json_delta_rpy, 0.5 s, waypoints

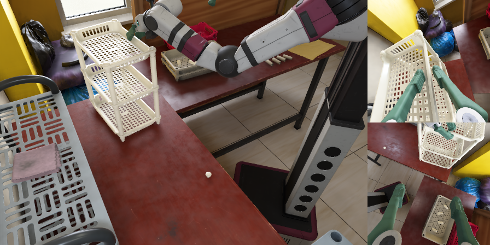R 460 -148 394, 29 41 -86, 81 -59 -1, 100. L 651 51 316, 71 -31 -63, -57 -77 -26, 19. Camera 251 887 763, 19 -70 -69, -97 -26 0

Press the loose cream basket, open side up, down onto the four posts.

{"right": {"position": {"x": -0.1, "y": 0.0, "z": 0.2}}, "left": {"position": {"x": -2.2, "y": -2.9, "z": 13.4}, "rotation": {"roll": 0.0, "pitch": -0.1, "yaw": 0.0}, "grip": 0.00}}
